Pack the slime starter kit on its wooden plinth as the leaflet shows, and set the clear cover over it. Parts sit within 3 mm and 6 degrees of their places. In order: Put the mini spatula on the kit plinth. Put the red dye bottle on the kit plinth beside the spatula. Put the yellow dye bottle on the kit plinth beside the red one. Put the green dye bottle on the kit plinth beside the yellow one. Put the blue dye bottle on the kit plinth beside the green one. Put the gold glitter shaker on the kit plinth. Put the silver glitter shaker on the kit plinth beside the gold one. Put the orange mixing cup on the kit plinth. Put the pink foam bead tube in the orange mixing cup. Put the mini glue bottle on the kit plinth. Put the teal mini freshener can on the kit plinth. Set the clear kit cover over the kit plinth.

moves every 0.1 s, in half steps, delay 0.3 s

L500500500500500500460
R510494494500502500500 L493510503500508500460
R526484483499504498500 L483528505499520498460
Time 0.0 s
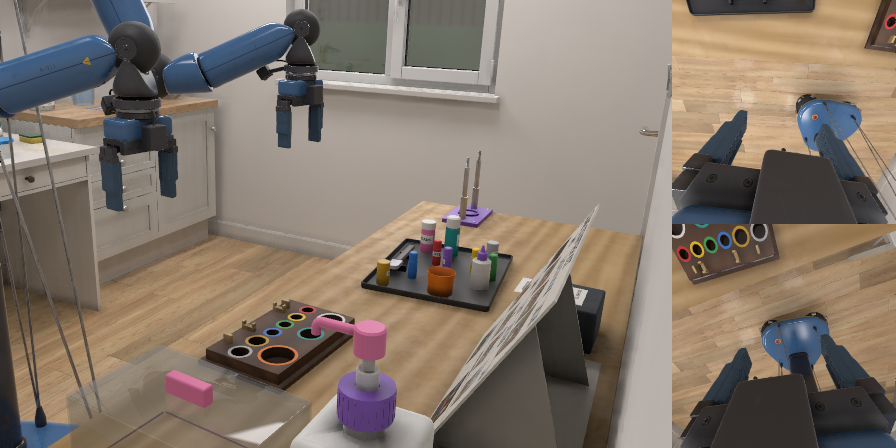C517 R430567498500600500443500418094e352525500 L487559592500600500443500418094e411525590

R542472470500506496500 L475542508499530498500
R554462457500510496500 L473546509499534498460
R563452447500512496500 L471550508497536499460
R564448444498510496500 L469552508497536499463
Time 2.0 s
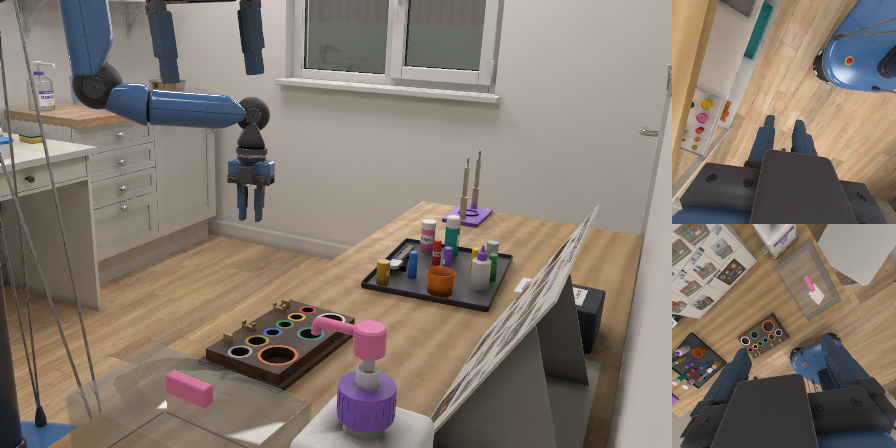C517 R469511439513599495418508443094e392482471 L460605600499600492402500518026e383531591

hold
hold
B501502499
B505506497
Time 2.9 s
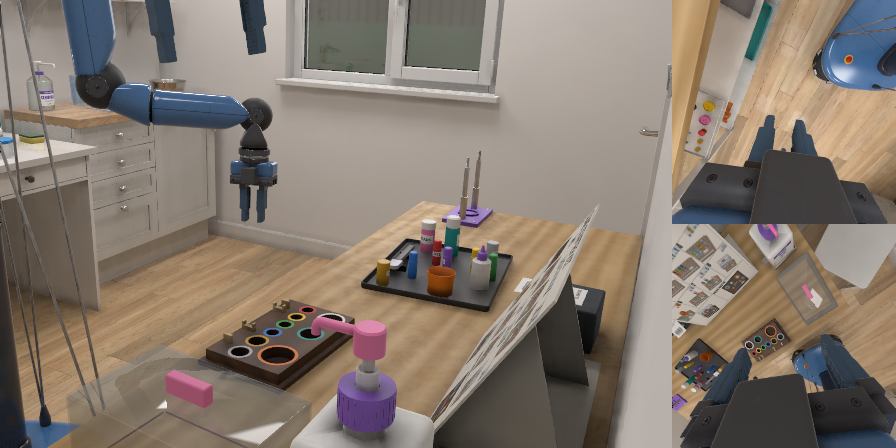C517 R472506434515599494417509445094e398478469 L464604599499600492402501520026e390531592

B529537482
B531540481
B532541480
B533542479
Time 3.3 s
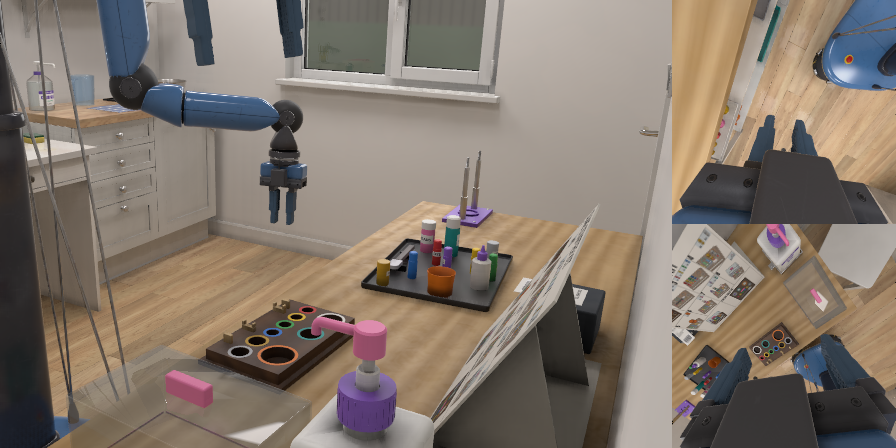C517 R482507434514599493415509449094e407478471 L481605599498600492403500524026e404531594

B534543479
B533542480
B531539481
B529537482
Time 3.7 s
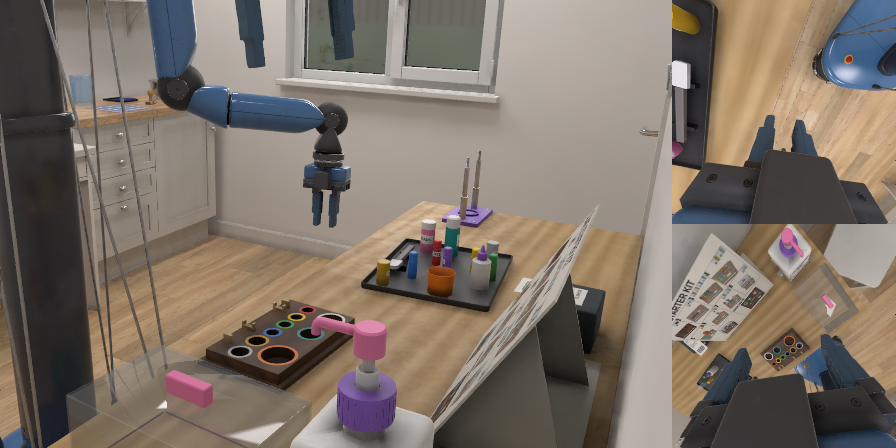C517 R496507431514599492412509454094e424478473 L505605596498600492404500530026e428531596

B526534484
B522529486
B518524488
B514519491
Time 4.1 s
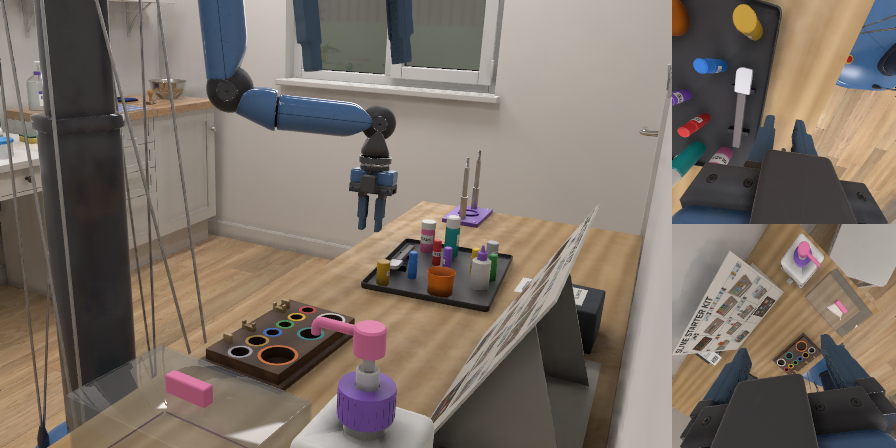C517 R511507428513599491409508459094e441478474 L530605592497600492406500535026e452531596

B510512494
B505506497
hold
hold
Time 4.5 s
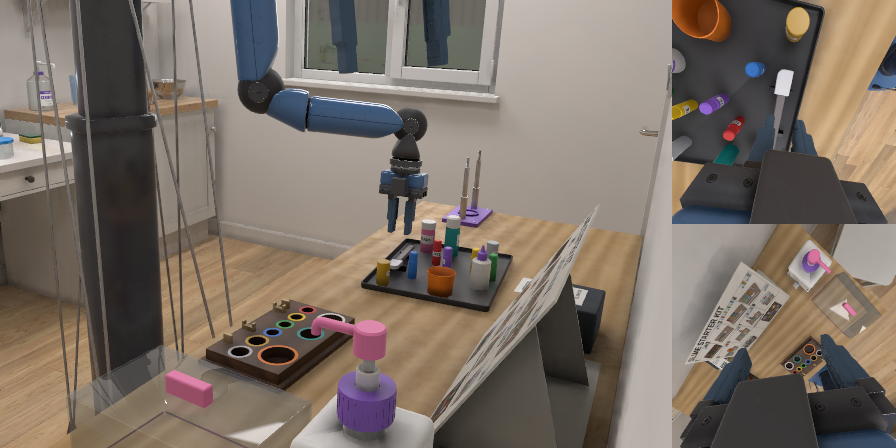C517 R519507425512599491408508463094e451478474 L544605589497600492408500539026e467531596

hold
hold
hold
hold
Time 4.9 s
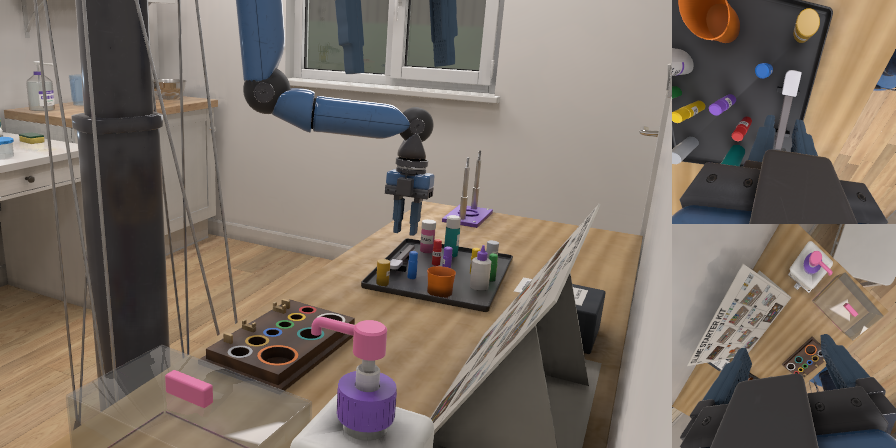C517 R520507425513599491407508463094e452478474 L546605588497600493408500539026e469531595

hold
hold
hold
L497510503
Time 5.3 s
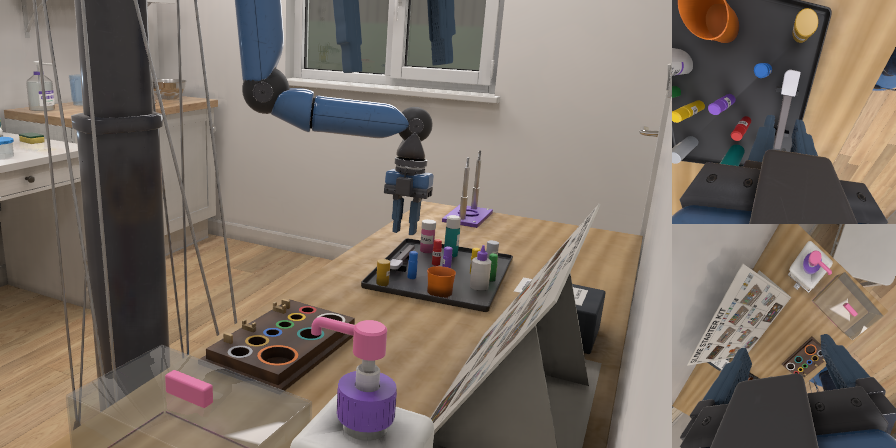C517 R520507425513599491407508463094e452478474 L546605588497600492408500539026e469531595

L497522508
L498524505
L499516503
L501508502
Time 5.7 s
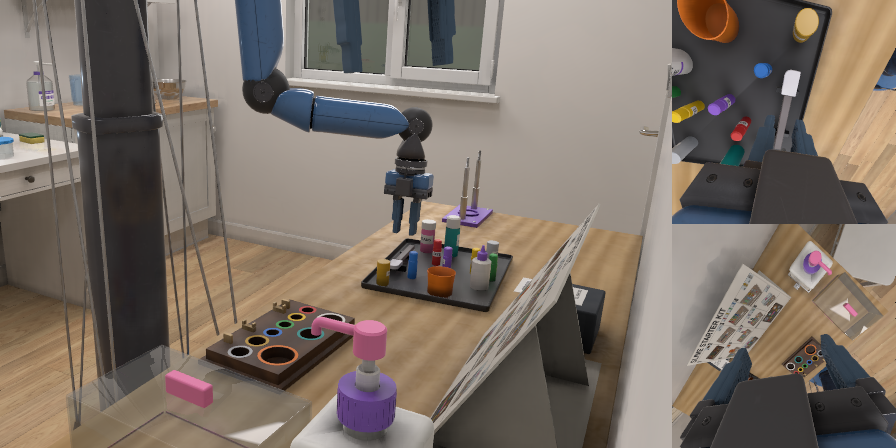C517 R520507425513599491407509463094e452478474 L545606588497600493408500539026e469531595

L500502500
hold
hold
L501518502
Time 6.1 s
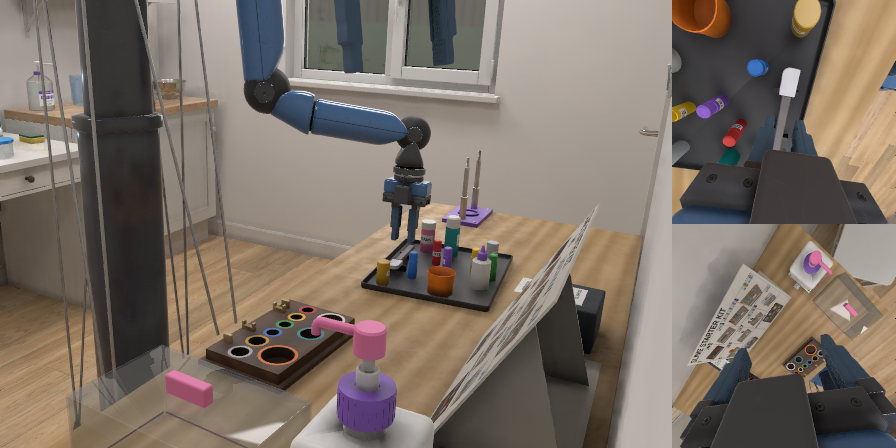C517 R520507425513599491407508463094e452478474 L545610589497600492408500539026e469531596

L501538502
L500542500
L500538500
L500530500
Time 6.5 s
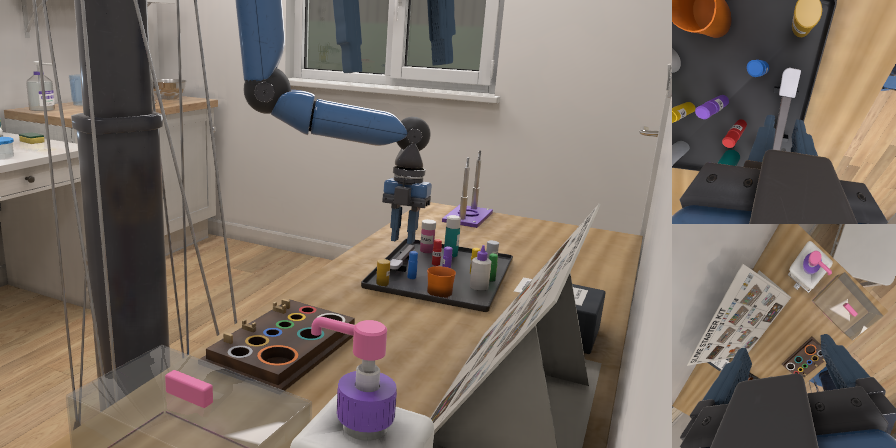C517 R520507425513599491407509463094e452478474 L545612589497600493408500539026e470531595

L500520500
hold
L498502501
L498500501500500500487
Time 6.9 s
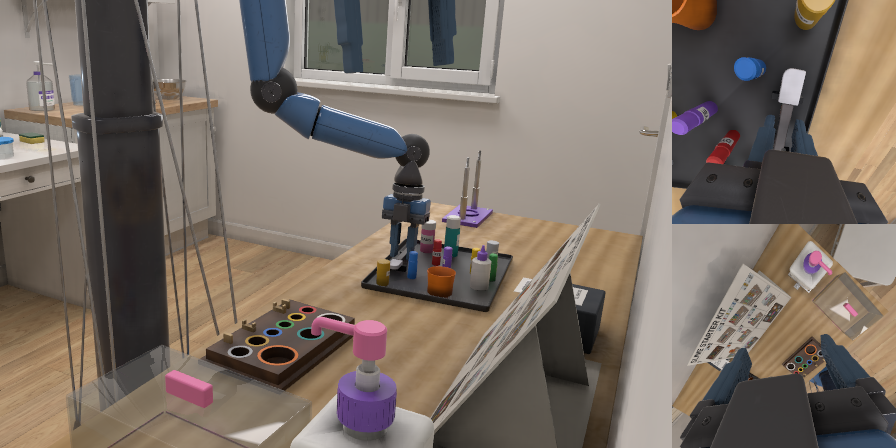C517 R520507425513599491407508463094e452478474 L545620589497600492408500539026e473531595

hold
hold
hold
hold
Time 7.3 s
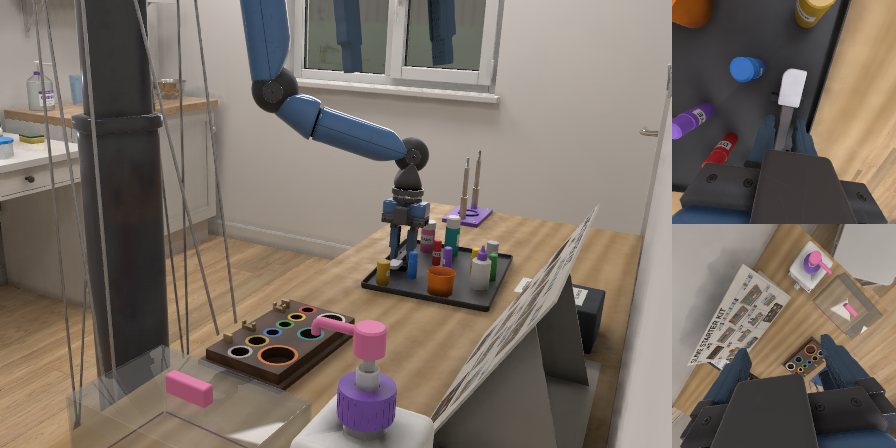C517 R520507425513599491407509463094e452478474 L545621589497600492408500539026e474531595

L500500500500500500497
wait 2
L500496500500500500496
L500478500502500499508
L497456497504500498500
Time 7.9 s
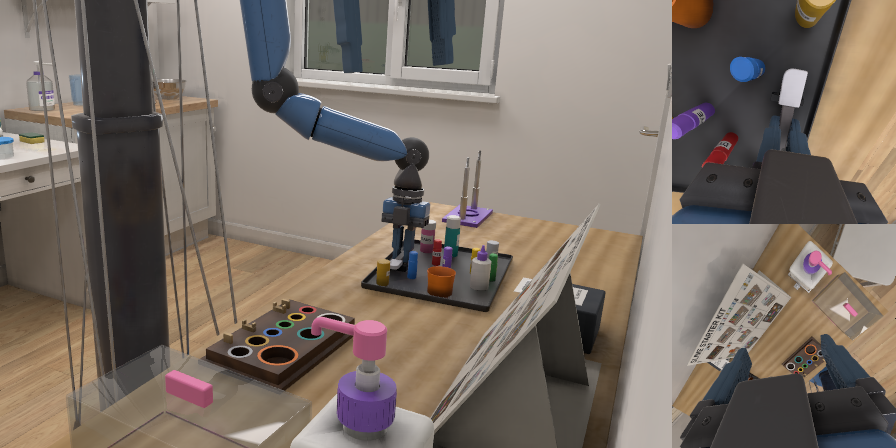C517 R520507425513599491407509463094e452478474 L545621589497600492408500539013e474531595

L482440477506502498500
L465438456506502498500
L449456439506502498500
L439478423504504498500
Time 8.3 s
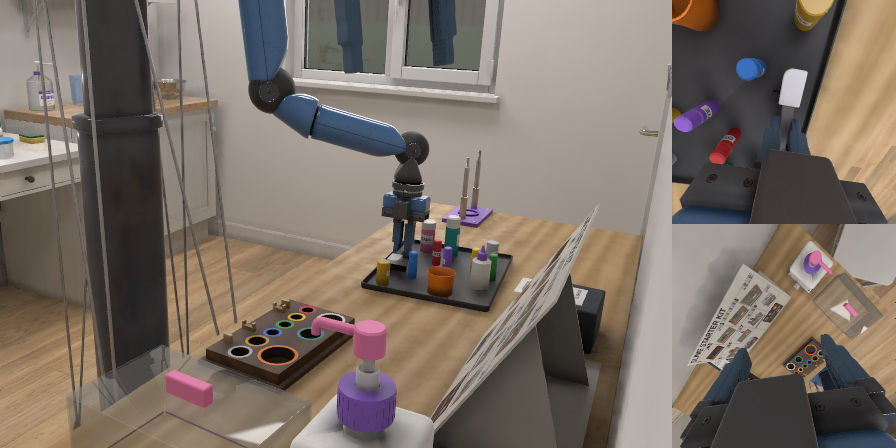C517 R520507425513599491407508463094e452478474 L545616589498600494408500539013e471531595

L437492418504504498500
L437498418504504498500
L436502416502504499500
L434502417500504500500
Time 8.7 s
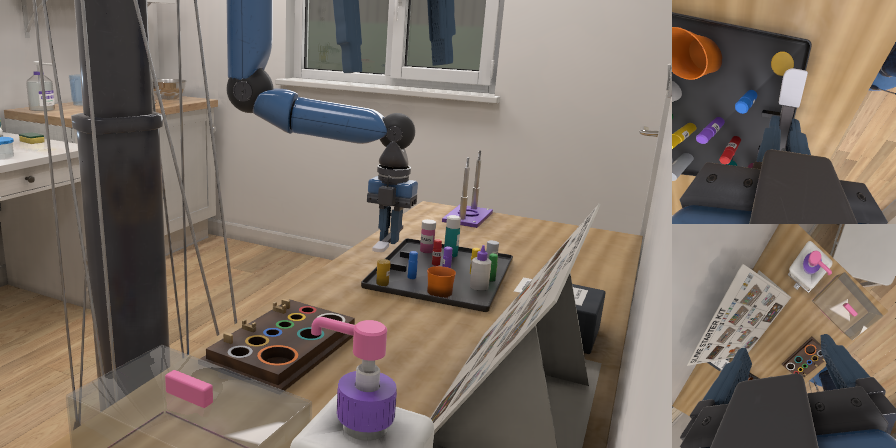C517 R520507425513599491407508463094e452478474 L535607576500600499409500541013e459531597

L434502417500504500500
L434502417
L433502415498504501500
L433502415
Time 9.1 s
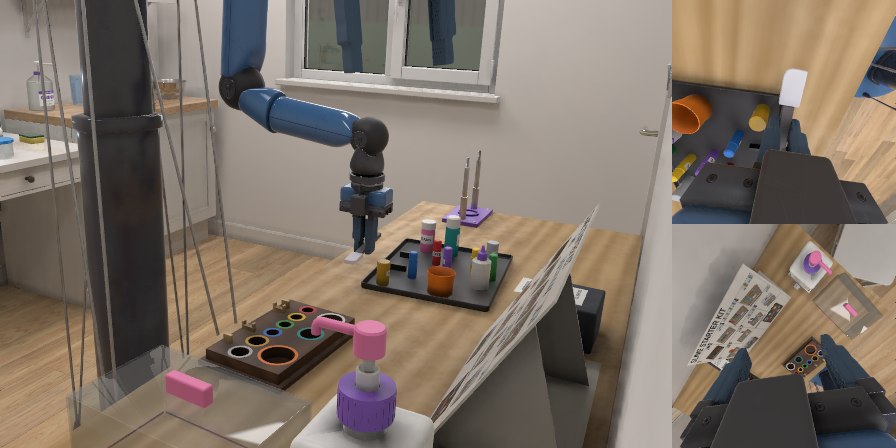C517 R520507425513599491407508463094e452478474 L520607558501600502410500544013e456531602

L434500412497504503500
L434500412495504504500
L432500413493504505500
L433500415493504505500
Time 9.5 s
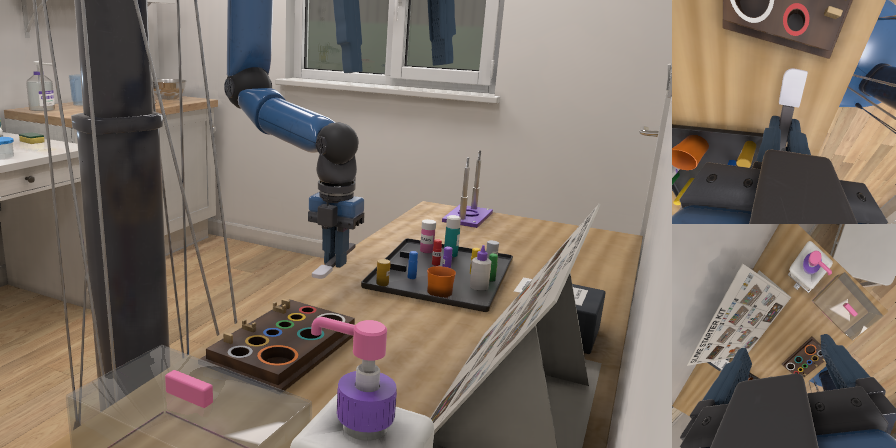C517 R520507425513599491407508463094e452478474 L504607537502600502412501547013e461531601

L435500414493504505500
L433502415493504505500
L439502423493502505500
L449504432494502502500
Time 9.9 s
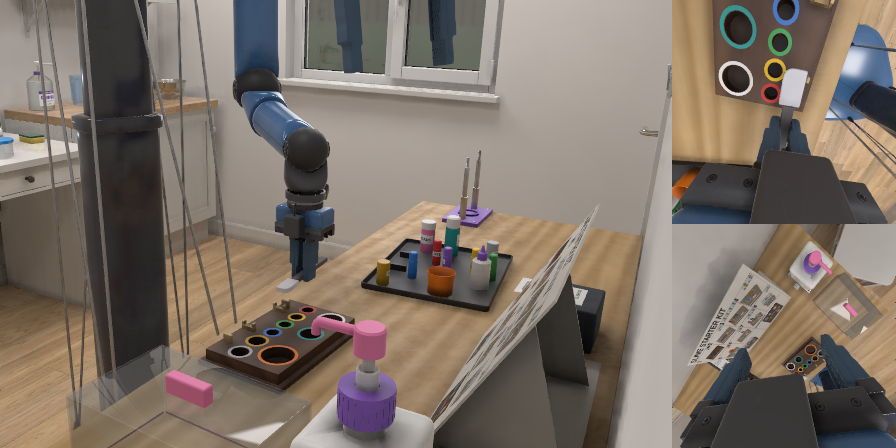C517 R520507425513599491407508463094e452478474 L491607521500600499413500549013e464531595

L462508449494502502500
L472510464
L484510483497502503500
L495508493
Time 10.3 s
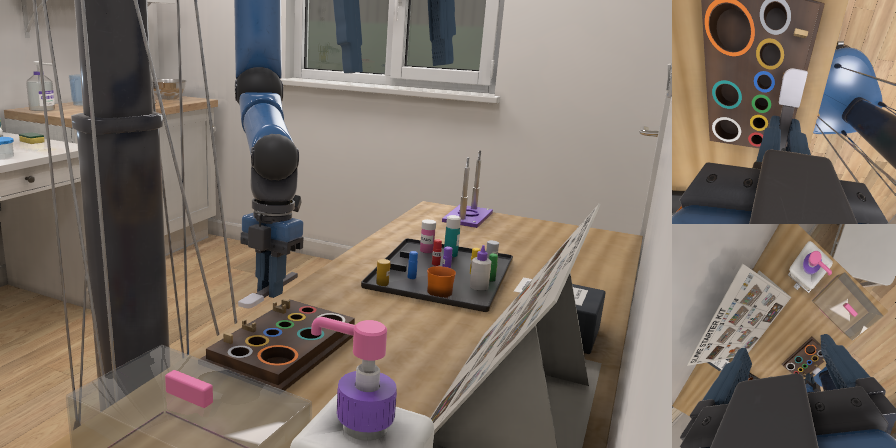C517 R520507425513599491407508463094e452478474 L477608503498600495414501551013e466530582

hold
hold
hold
L502512499
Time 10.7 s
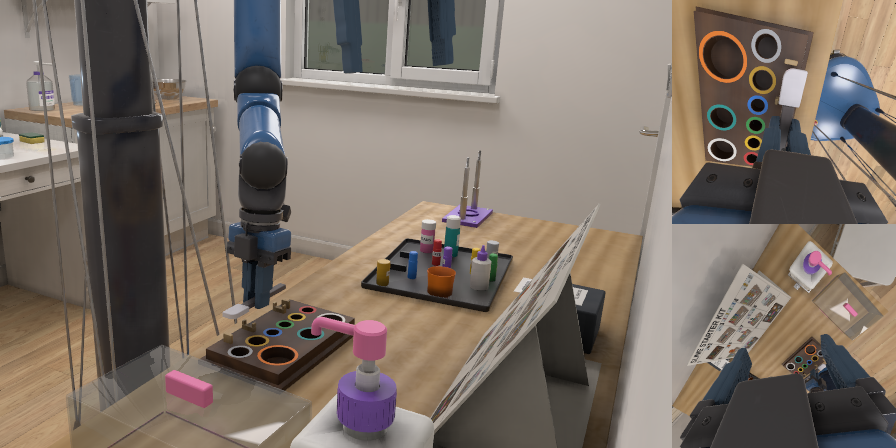C517 R520507425513599491407509463094e452478474 L474610499496600493415500552013e466530580

L506524498
L506522498500498500500
L504512498
L501506502
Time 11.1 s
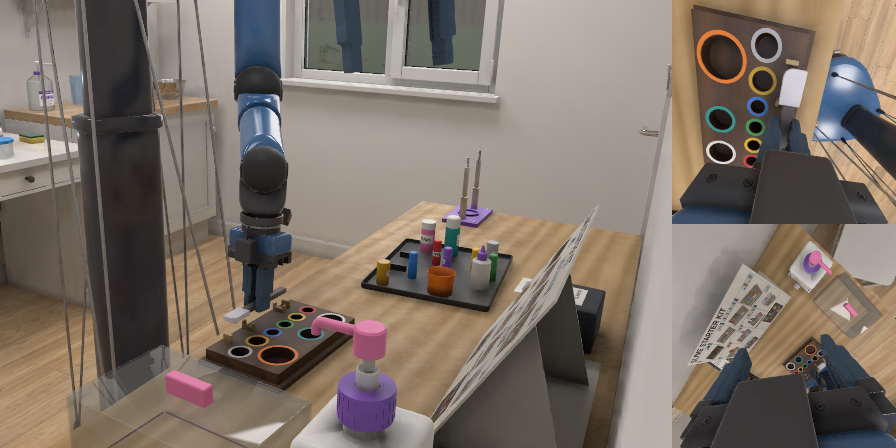C517 R520507425513599491407508463094e452478474 L475612499496600493415500552013e467530579

hold
hold
L500498500
hold
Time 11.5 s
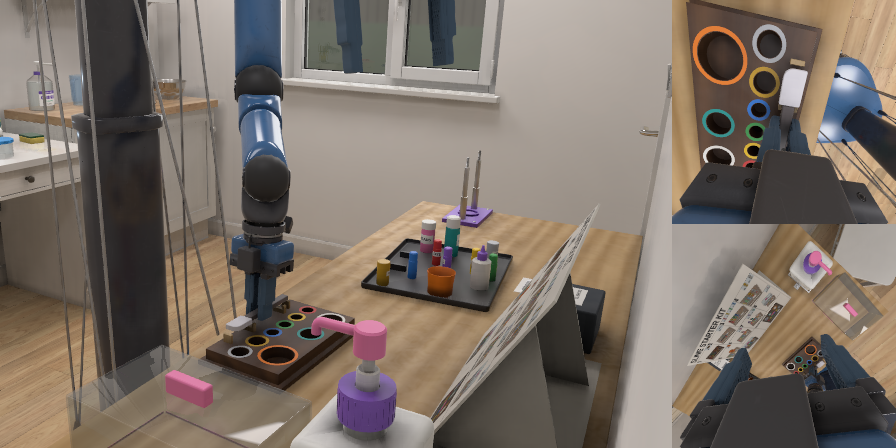C517 R520507425513599491407508463094e452478474 L475615499496600493414500551013e467530578

hold
L500500500
L500502500500502500500
L500504500
L500506500
L500508500
L498510501
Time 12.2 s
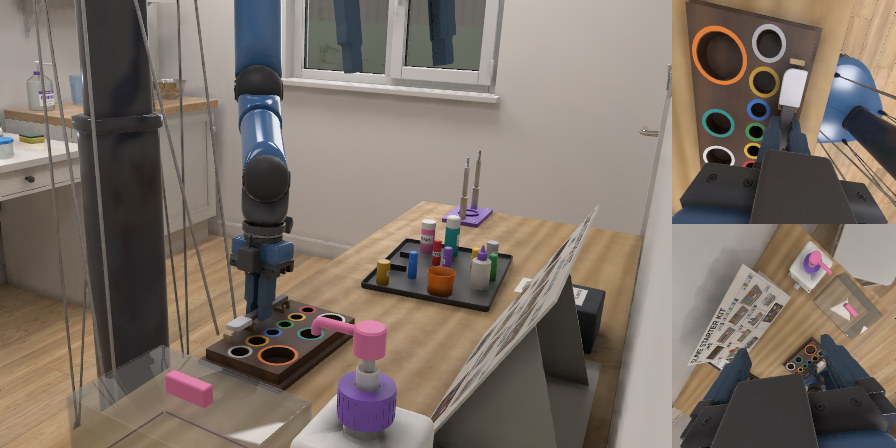C517 R520507425513599491407508463094e452478474 L475615499496600493415500552013e467530578

hold
L500502500
hold
hold
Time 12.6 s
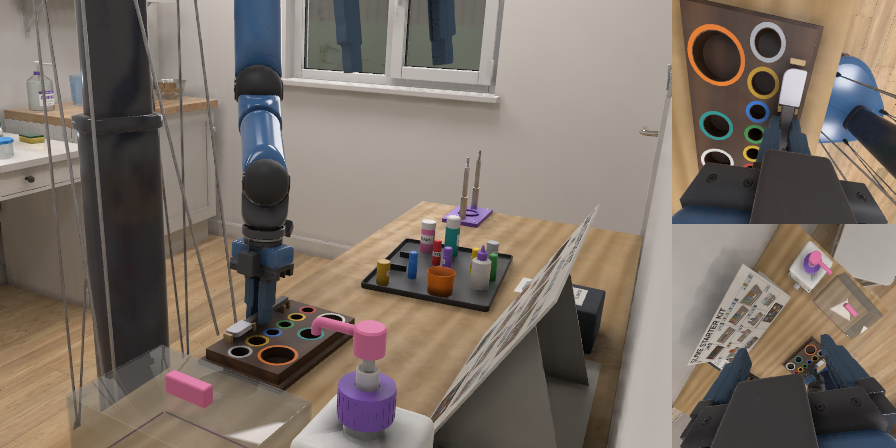C517 R520507425513599491407509463094e452478474 L475617499496600493415500552014e467529577

L500502500500500500510
L500502500500500500506
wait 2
L502488499
L504468505500498500500
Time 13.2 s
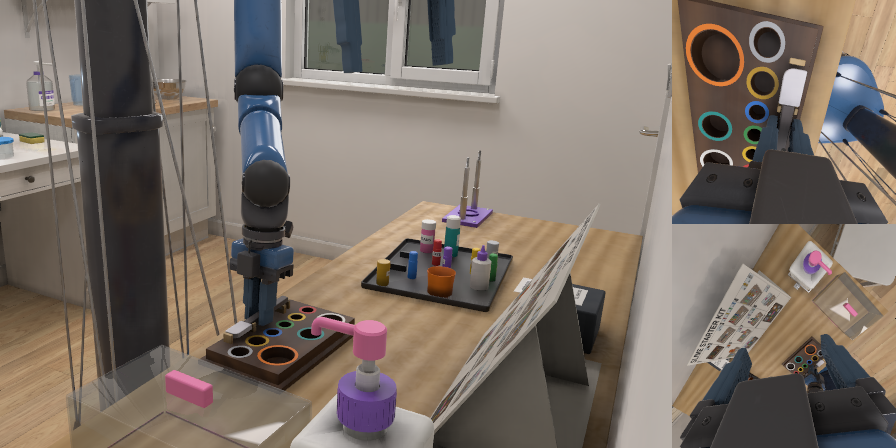C517 R520507425513599491407508463094e452478474 L475617499496600493415500552024e467529577

L517458521500490500500
L540458544500480500500
L559466560498472501500
L567478570498468501500
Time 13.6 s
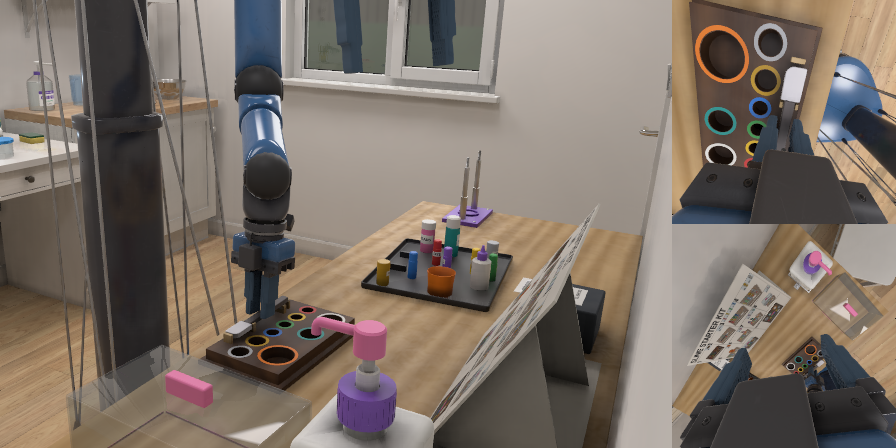C517 R520507425513599491407509463094e452478474 L476613500496600493414500551020e467530578

L571486575500466500500
L571490575500464500500
L570492573497464499510
L571492575499466498500
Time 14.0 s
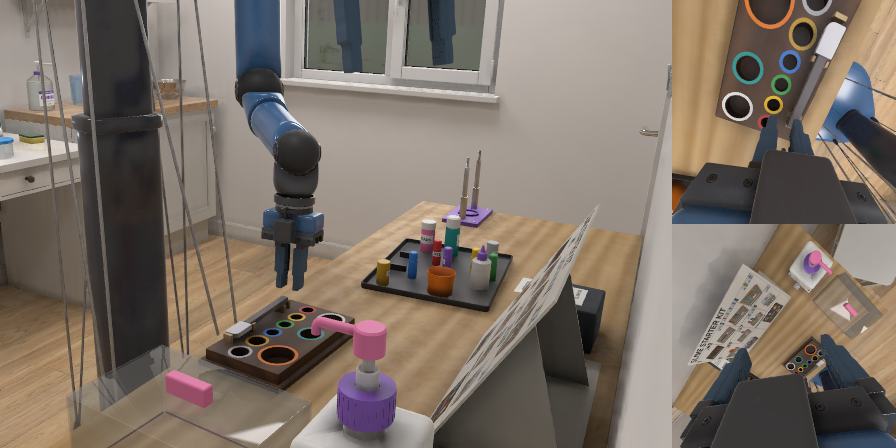C517 R520507425513599491407509463094e452478474 L491606515497600491404500528020e465531594

L571492575500466500500
L571492575500464500500
L572492577499464498500
L572492577499466498500
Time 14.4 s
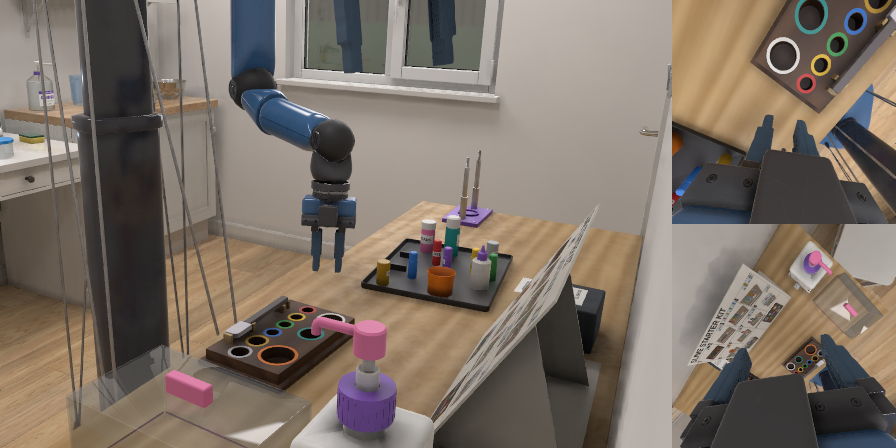C517 R520507425513599491407509463094e452478474 L507604531499599489400499502030e461531601

L571492575499466498500
L571492575499464498500
L574490576501464497500
L574490576502466499500
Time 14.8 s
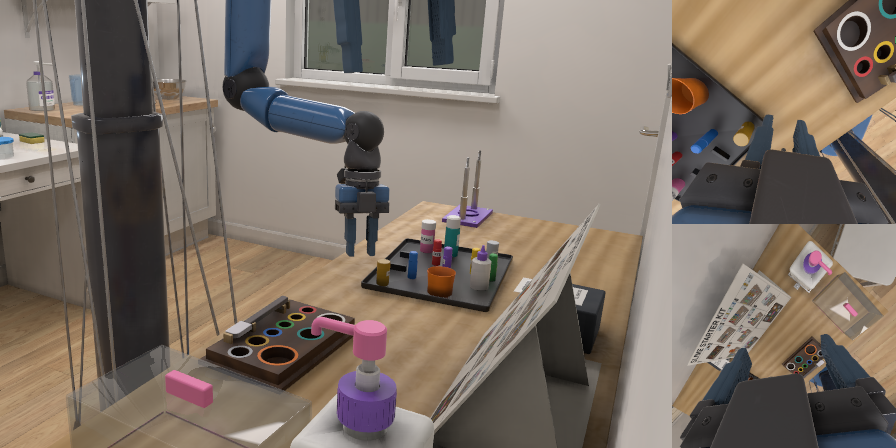C517 R520507425513599491407509463094e452478474 L521602546502599488402499479030e458531601

L571492575500466500500
L571492575499464498500
L572492577499464498500
L574492576501466497500
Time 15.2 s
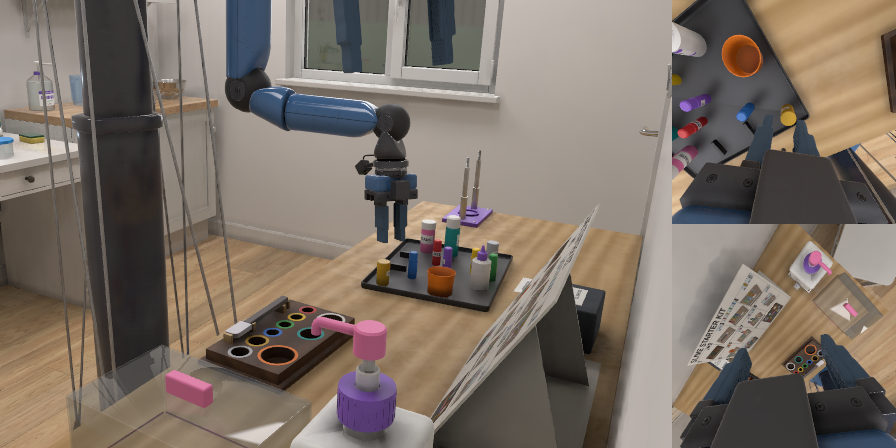C517 R520507425513599491407509463094e452478474 L539600564506599488413499451030e461531597

L570492573501466497500
L565498569500468500500
L554506558500474500500
L541516544501480497500
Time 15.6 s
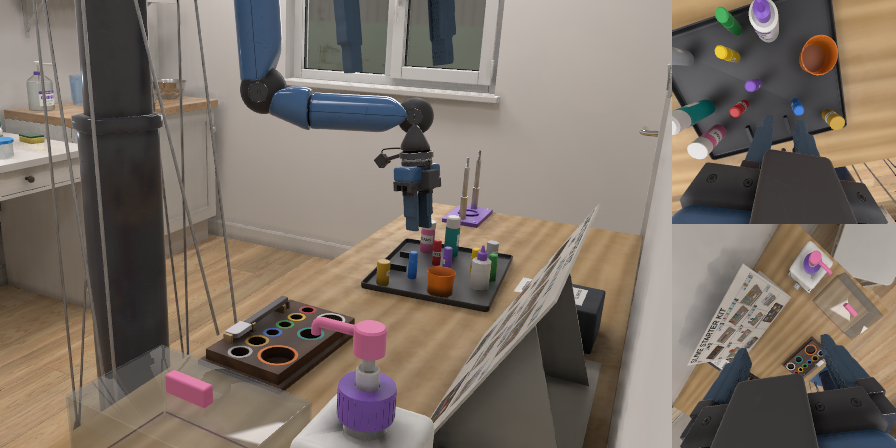C517 R520507425513599491407509463094e452478474 L554598578510599489426500432030e468531595

L526522528501486497500
L512522513
L503516503
hold
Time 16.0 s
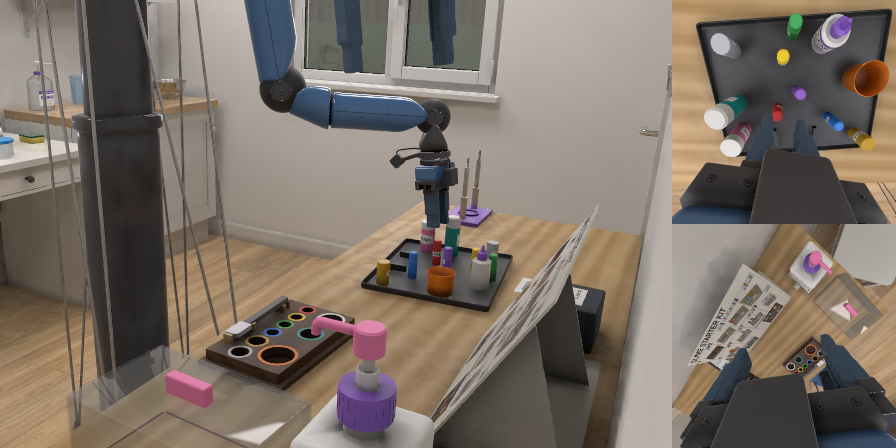C517 R520507425513599491407508463094e452478474 L564601589512599491440500420030e478531595

hold
hold
hold
L500518500
L498534501
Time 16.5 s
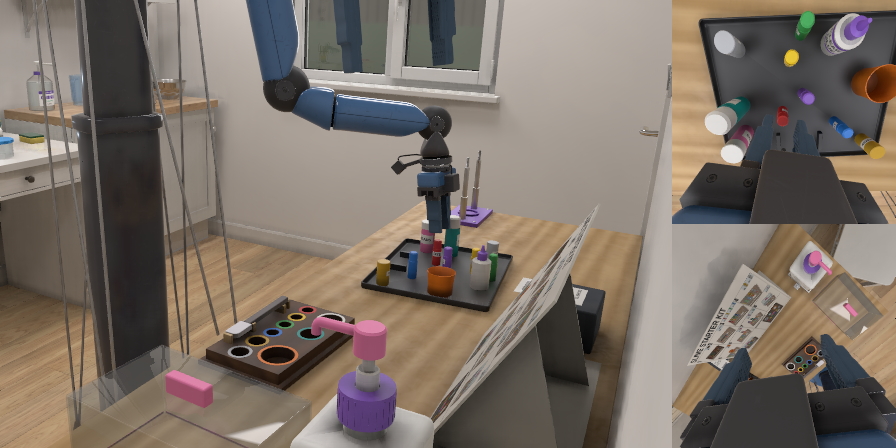C517 R520507425513599491407509463094e452478474 L565604590512599491441500419030e480530596

L499536503
L501532502
L500524500
L500518500
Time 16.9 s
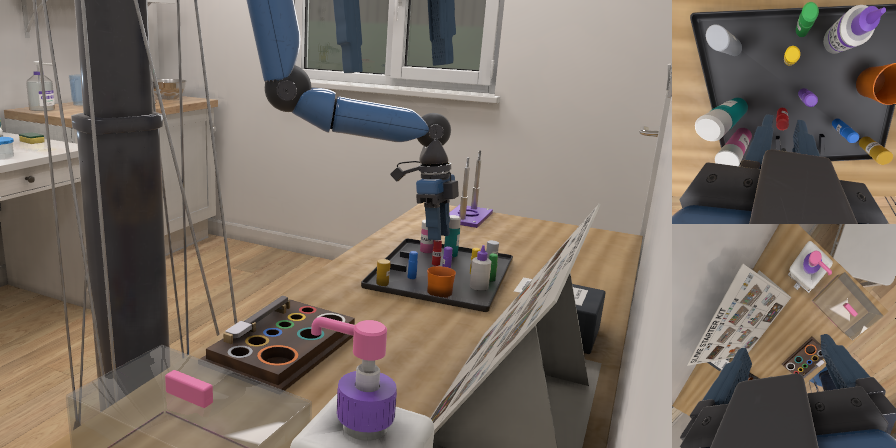C517 R520507425513599491407508463094e452478474 L565609590512599491441500419030e480530596

hold
hold
L498500501500500500483
hold
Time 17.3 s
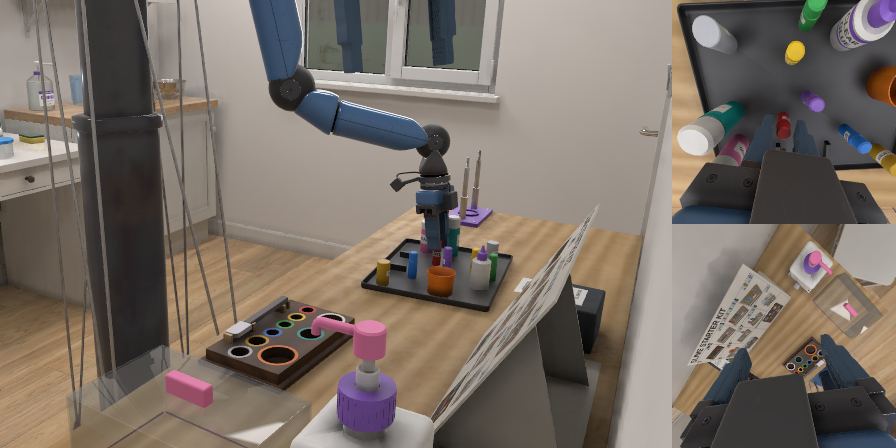C517 R520507425513599491407508463094e452478474 L565614591512599491441500419030e482530596

L500500500
hold
hold
hold
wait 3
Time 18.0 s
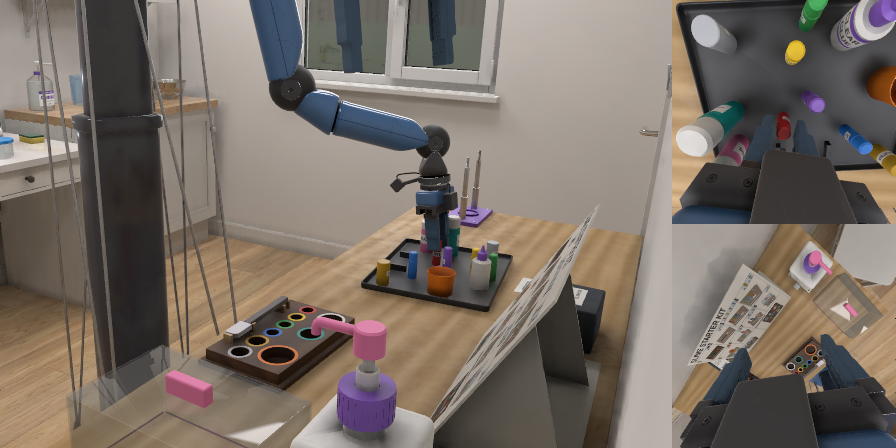C517 R520507425513599491407508463094e452478474 L565614591512599491441500419030e483530596

hold
L500496500
L500478500500500500494
L497456499
L490434491
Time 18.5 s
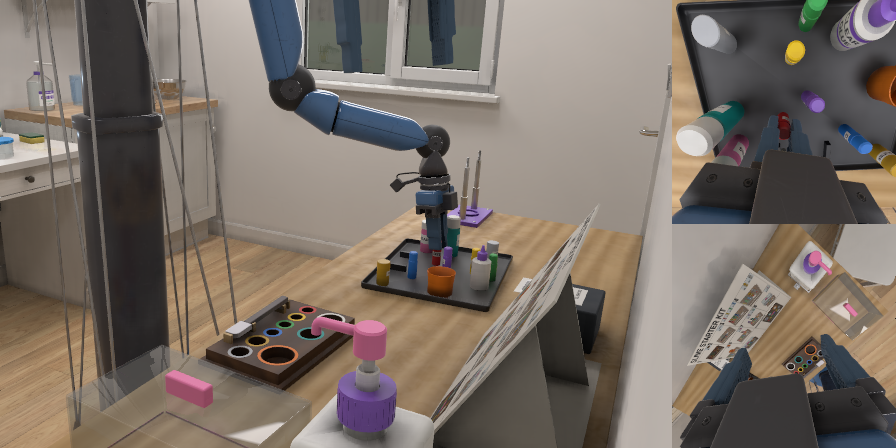C517 R520507425513599491407509463094e452478474 L565614591512599491441500419017e483530596

L480420478
L461432457
L446454440
L437480429
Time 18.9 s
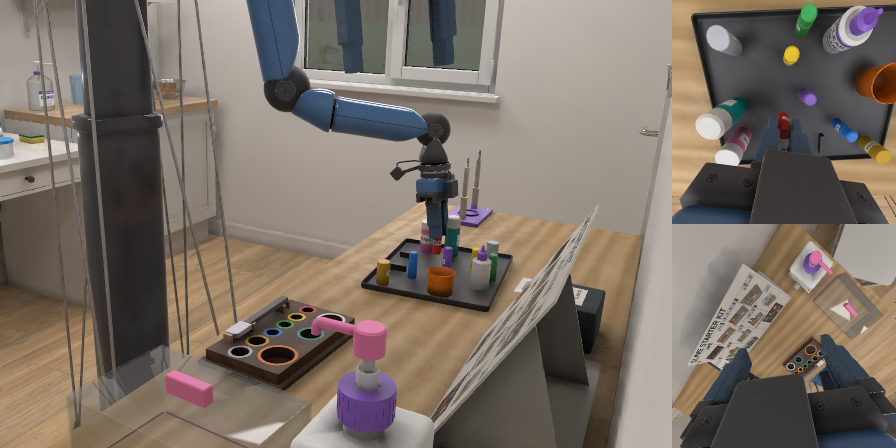C517 R520507425513599491407508463094e452478474 L564603589513599491441500419016e476531595

L432498424
L430508423
L430510423
L431510425
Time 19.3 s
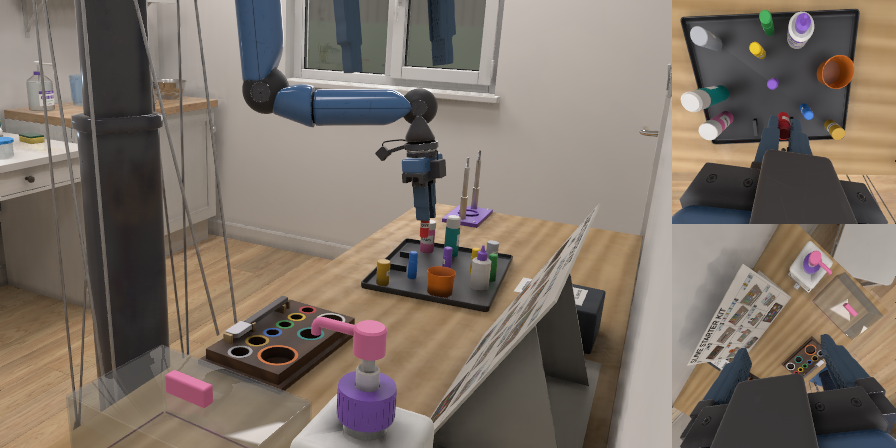C517 R520507425513599491407508463094e452478474 L552594576513599492441501419016e464531596

L431508425
L432508422
L432510422
L432508422
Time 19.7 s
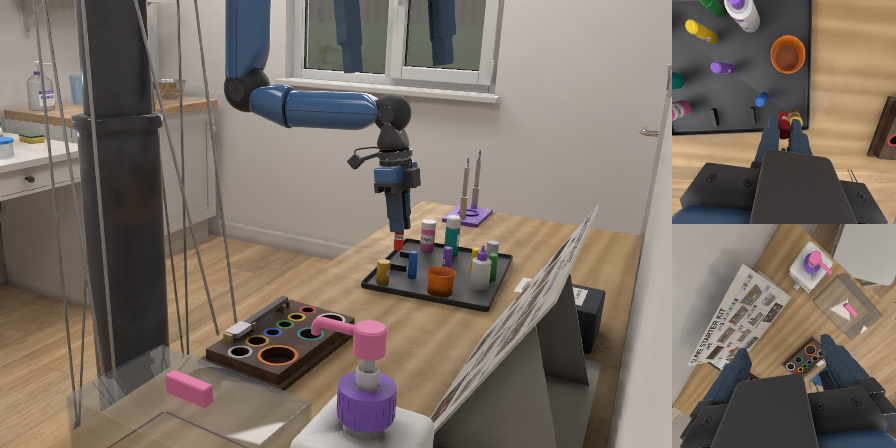C517 R520507425513599491407508463094e452478474 L538596561513599492441501419016e458531598

L430508423
L430510423
L430510423
L430510423
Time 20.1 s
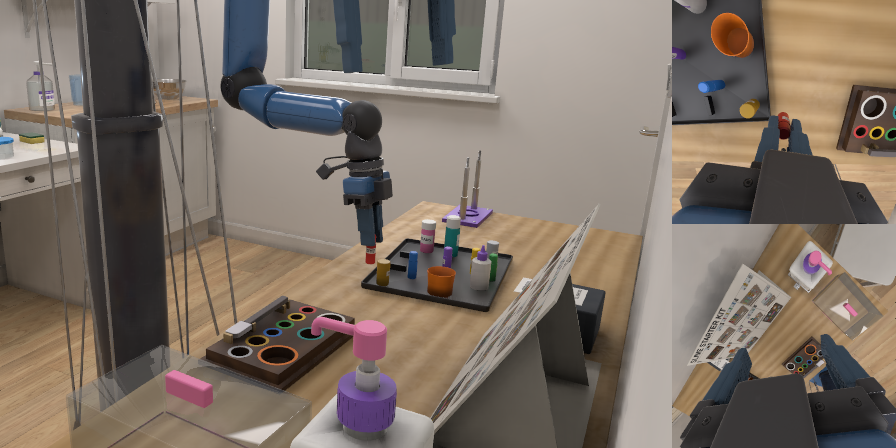C517 R520507425513599491407508463094e452478474 L521598542513599492441501419016e457531603

L433510426
L441514433
L451520444
L465526462
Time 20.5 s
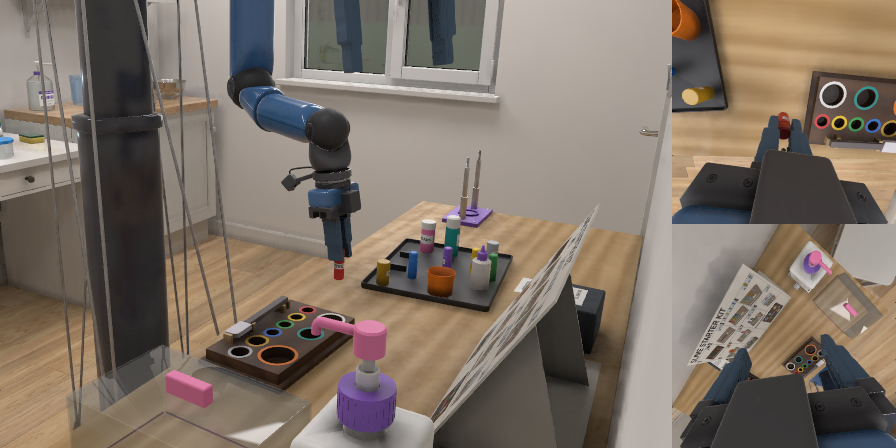C517 R520507425513599491407508463094e452478474 L507600527513599492441501419016e461531601

L480526478
L492518490
L497512497
hold
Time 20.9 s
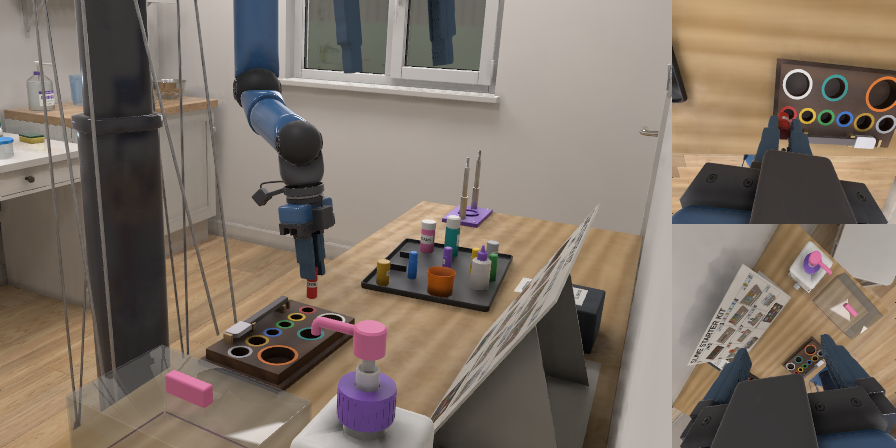C517 R520507425513599491407508463094e452478474 L497604515513599492441501419016e464531595

L500500500
hold
hold
L498502501
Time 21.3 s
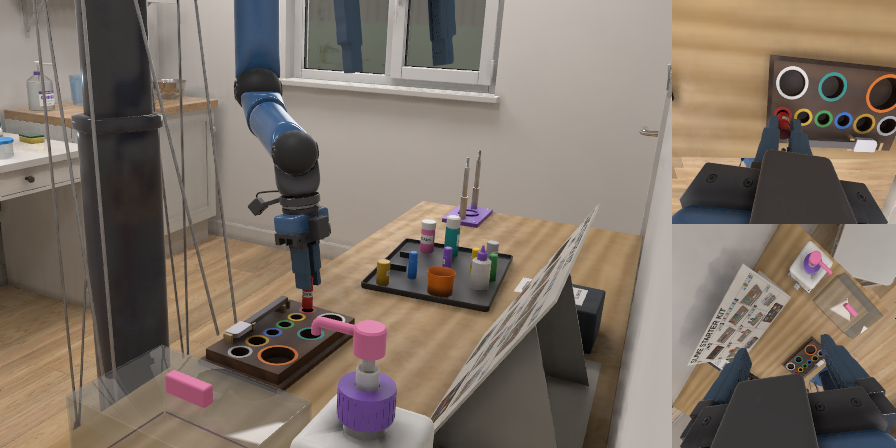C517 R520507425513599491407508463094e452478474 L496607514512599491441500419016e465531594

L499504503
L501508502
L502512499
L502516499
L500520500
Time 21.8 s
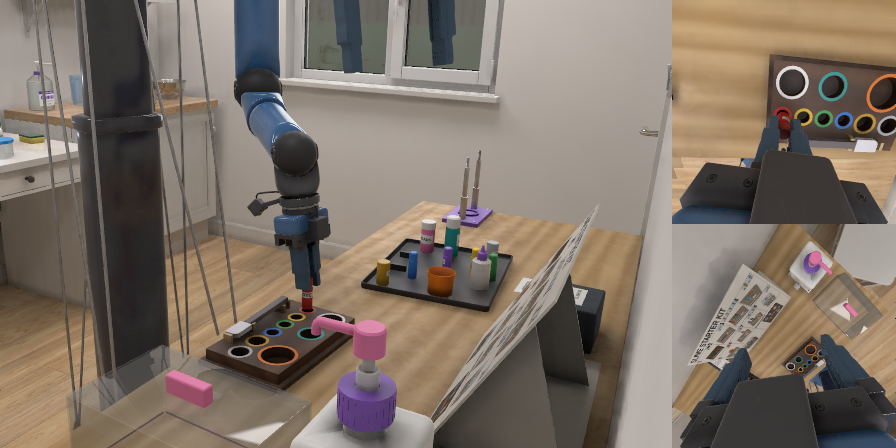C517 R520507425513599491407508463094e452478474 L496607514512599491441500419016e465531594

L498518501
L498512501
L500506500
hold
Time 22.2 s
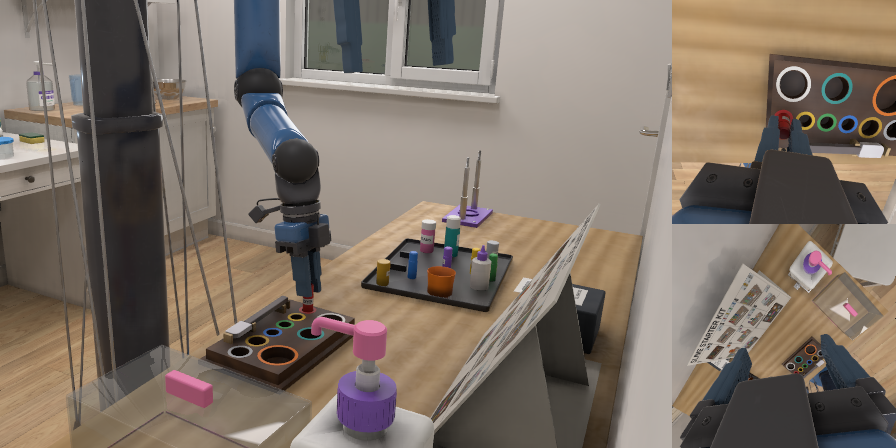C517 R520507425513599491407508463094e452478474 L496611514512599491441500419016e465531593

hold
hold
L498500501500500500510
L498500501500500500507
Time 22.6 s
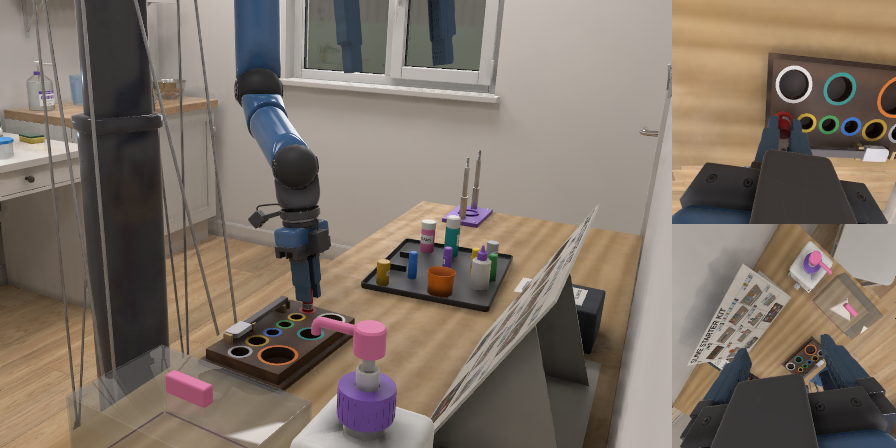C517 R520507425513599491407508463094e452478474 L496613514512599491441500419016e465531592

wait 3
L500498500
L500486500500502500500
L497466499500506500500
L494460496501514502500
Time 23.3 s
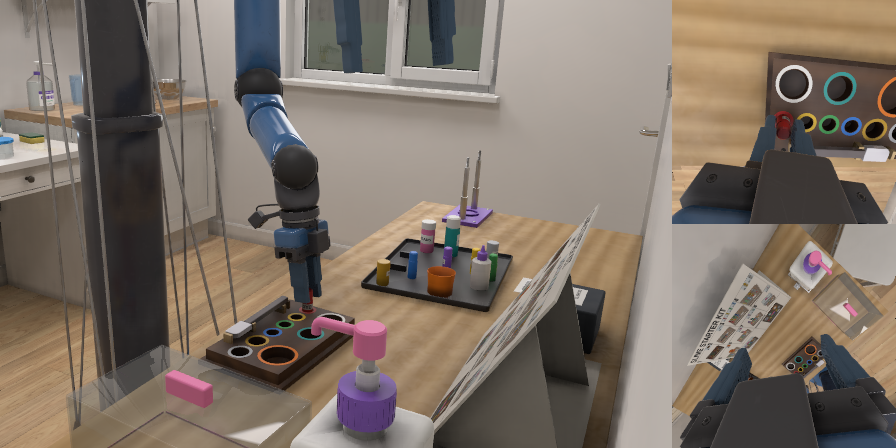C517 R520507425513599491407508463094e452478474 L496613514512599491441500419023e465531592

L489466494501526502500
L486478493503534501500
L485486491503536503500
L485492491503536503503
